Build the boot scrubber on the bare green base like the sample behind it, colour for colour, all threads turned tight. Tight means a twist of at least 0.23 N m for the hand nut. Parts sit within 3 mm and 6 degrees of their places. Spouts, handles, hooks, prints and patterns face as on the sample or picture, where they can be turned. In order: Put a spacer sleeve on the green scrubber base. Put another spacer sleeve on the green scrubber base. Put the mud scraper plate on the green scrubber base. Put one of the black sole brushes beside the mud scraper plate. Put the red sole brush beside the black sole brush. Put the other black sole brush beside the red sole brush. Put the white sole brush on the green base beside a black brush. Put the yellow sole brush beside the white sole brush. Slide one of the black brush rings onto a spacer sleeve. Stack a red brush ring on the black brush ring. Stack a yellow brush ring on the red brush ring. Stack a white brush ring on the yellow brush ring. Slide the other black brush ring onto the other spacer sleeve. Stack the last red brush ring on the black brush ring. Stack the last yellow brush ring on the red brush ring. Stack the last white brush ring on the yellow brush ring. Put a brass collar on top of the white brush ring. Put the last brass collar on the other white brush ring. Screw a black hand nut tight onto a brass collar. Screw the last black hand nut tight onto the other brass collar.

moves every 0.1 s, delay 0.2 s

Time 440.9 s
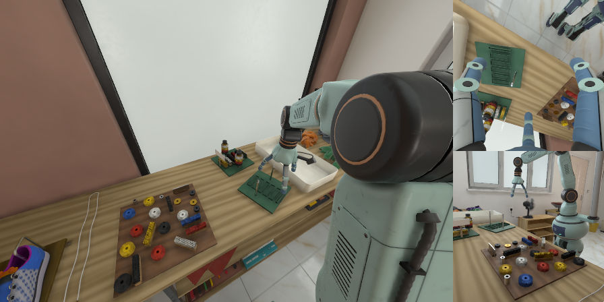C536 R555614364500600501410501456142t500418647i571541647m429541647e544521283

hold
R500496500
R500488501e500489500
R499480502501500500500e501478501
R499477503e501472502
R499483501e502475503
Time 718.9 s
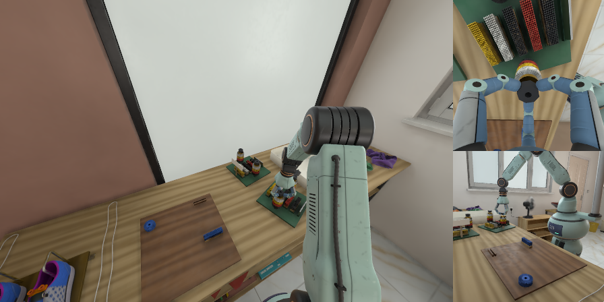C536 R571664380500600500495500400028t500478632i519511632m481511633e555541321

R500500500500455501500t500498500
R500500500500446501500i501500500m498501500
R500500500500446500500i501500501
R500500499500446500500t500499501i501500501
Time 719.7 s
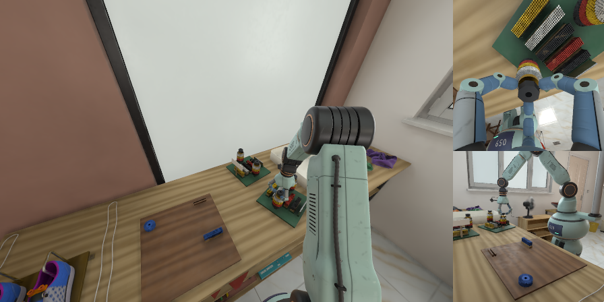C536 R571664380500600500591500459038t500473632i523513632m477513632e555541321

R500500500500445501500
R500500500500445501500
R500500500500446500500
R500500500500445500500
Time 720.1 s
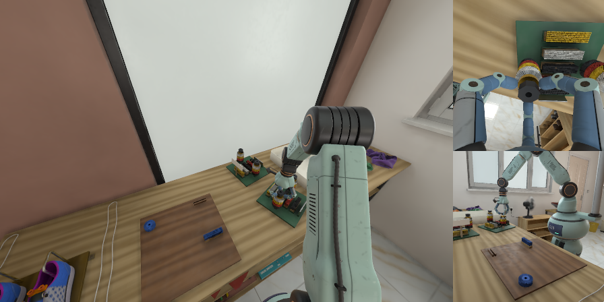C536 R571664380500600500592500540039t500472633i524513632m476513633e555541321

R500500500500445501500
R501500500500445501500
R500500500500446500500
R500500500500446500500
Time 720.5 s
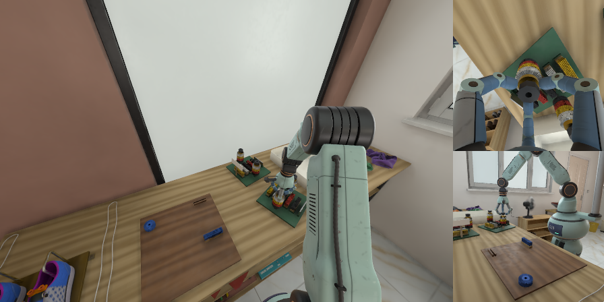C536 R571664380500600500533500595039t500472633i524513632m476513633e555541321

R500500500500445501500
R500500500500446501500
R500500500500445500500
R500500500500445500500
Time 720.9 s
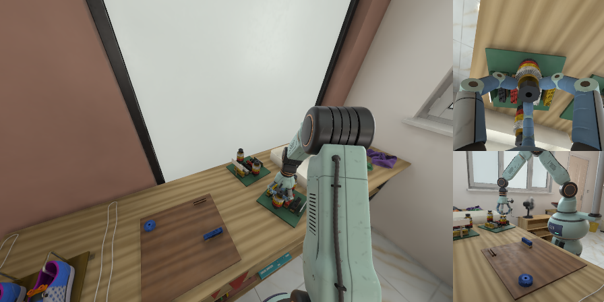C536 R571664380500600500453500588039t500472633i524513632m476513633e555541321

R500500500500445500500
R500500500500446501500
R500500500500445501500
R500500500500446500500
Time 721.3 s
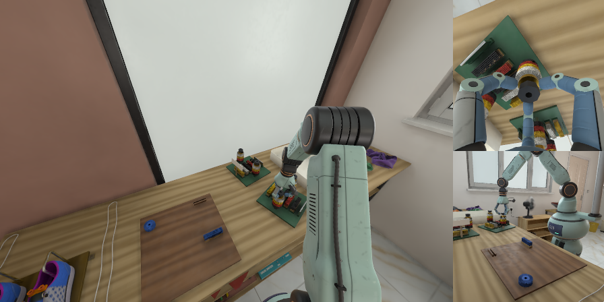C536 R571664380500600500403500525039t500472633i524513632m476513633e555541321

R500500500500446500500
R500500500500444501500
R500500500500449501500t500506500i496498500m505498500
R500500500501466500500
